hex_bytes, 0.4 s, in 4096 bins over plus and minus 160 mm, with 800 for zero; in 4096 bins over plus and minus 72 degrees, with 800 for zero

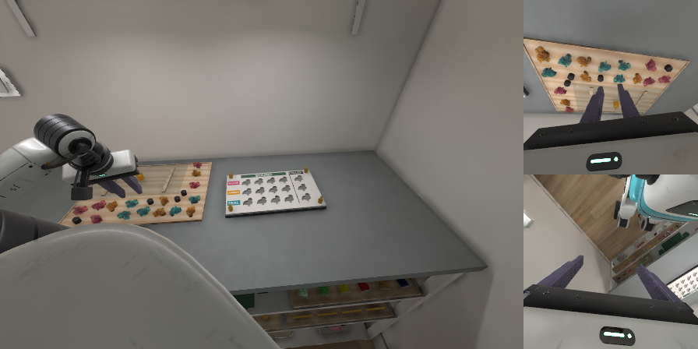R 321 103 -81, 0 100 0, -73 0 68, 128. L -384 398 416, -16 90 41, -93 0 -37, 33. Base. Head 43 39. Camera 486, 0 63 78, 100 0 0

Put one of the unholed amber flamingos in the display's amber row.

80080080080080080000082A5F588B7A299C6FDBDF800800800800800
